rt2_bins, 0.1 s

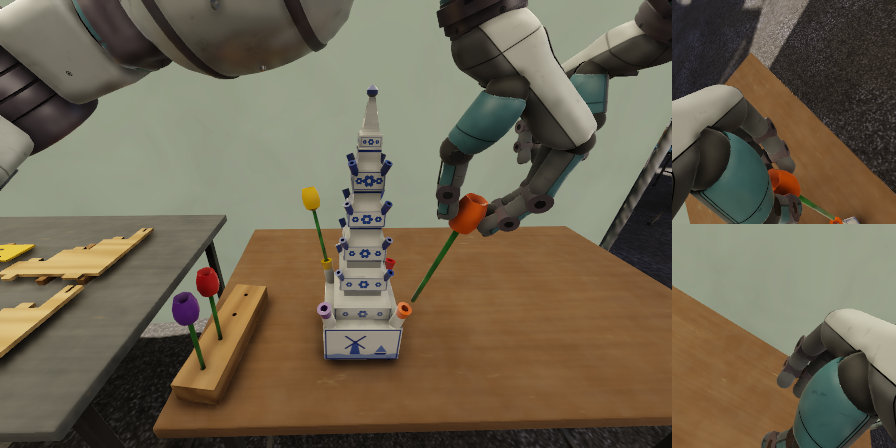R 727 -233 1143, 1 0 -100, 98 17 1, 49, tips 21 23 153, 29 93 154, 6 93 154. L 550 -84 1123, 15 23 -96, -2 97 23, 22, tips 21 -36 153, 30 -79 154, 6 -79 154. Head 10 28. Camera 272 15 1244, 87 15 -47, 17 -98 0

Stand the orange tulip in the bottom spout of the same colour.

0 128 128 128 128 128 128 149 128 128 128 128 128 128 128 128 128 128 128 127 128 128 128 239 128 128 128 128 128 128 128 128 128 128 128
